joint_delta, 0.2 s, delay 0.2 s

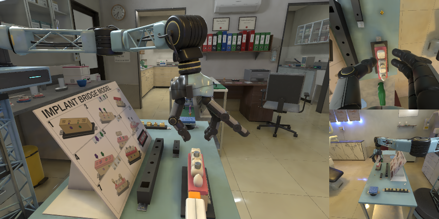R joints -38 90 -90 79 95 83 -42, 896 -2 1006, 15 -1 -99, 99 0 15, 38, tips 0 -32 176, 30 29 178, 0 30 178, -30 123 158. Torso joints 647. Camera 917 -481 1224, -23 93 -29, 97 23 -1

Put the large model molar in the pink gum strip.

R476455474545531462472499t500500500i500500500m500500500r500501499 T498
